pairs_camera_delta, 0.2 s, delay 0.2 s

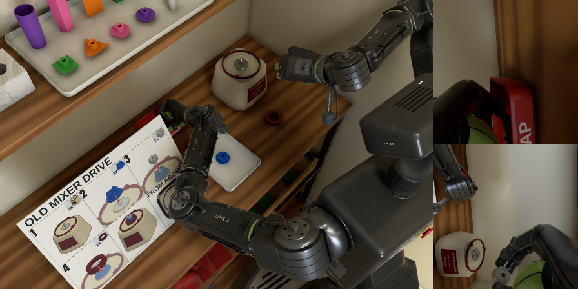R 191 -175 1063, 13 -11 99, -97 -21 11, 17, tips 14 30 124, 24 62 125, 6 61 125, -10 43 56, -22 42 51. L -174 -66 1387, -73 47 49, 18 83 -53, 15, tips 15 -27 124, 15 -68 125, 6 -45 63, -10 -43 56, -22 -42 51. Base. Camera 1144, 1 -55 -84

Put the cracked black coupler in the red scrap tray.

R: position x=+0 y=+0 z=+0 grip=-15 thumb thumb_x=+0 thumb_y=+11 thumb_z=-3 index index_x=-1 index_y=-7 index_z=-2 middle middle_x=+0 middle_y=-5 middle_z=-2 ring ring_x=+0 ring_y=+0 ring_z=+0 little little_x=+1 little_y=+0 little_z=+0 | L: position x=+0 y=-2 z=-3 grip=+4 thumb thumb_x=+0 thumb_y=+3 thumb_z=+0 index index_x=+0 index_y=-4 index_z=+0 ring ring_x=+0 ring_y=+0 ring_z=+0 little little_x=+0 little_y=+0 little_z=+0 | base forward=+0 left=+0 turn_left=+0.0
